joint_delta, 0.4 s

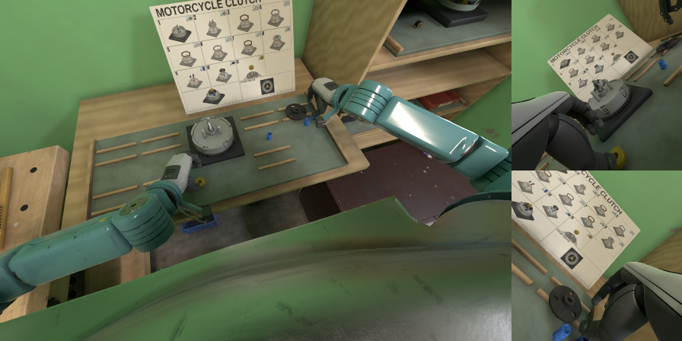R joints 16 58 -27 121 15 -58 51, 499 -323 85, 30 -4 -95, 95 -2 30, 16, tips 15 25 124, 16 68 125, 6 43 74. L joints 42 38 -81 136 -8 -84 79, 376 66 67, 26 -15 -95, -95 16 -28, 39, tips 15 -20 124, 24 -74 125, 7 -74 125. Torso joints 354. Base. Camera 113 -19 530, 44 -14 -89, -29 -96 0

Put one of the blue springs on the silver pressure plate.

R455487534495424475568501t500500500i500500500m500500500 L500500500500500499500499t500501500i500500500m500500500 B500500500
